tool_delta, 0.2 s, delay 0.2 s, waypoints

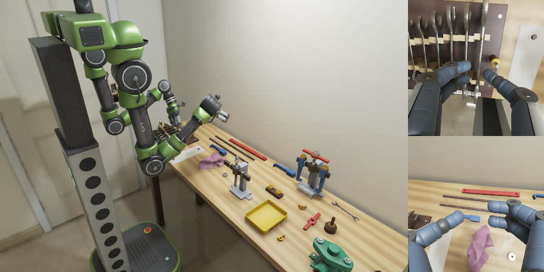R 78 567 1173, 50 64 58, 76 1 -65, 31, tips 0 -24 129, 12 23 130, -12 23 130. L -179 697 1349, 5 99 13, 58 8 -81, 18, tips 0 19 146, 12 -16 147, -12 -16 146. Base. Camera 1679, -1 50 87, 100 2 0

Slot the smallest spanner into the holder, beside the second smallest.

R500501500499500500501t500500500i500501500m500500500 L567467427489551509498t500499500i500500500m500499500 B500500500
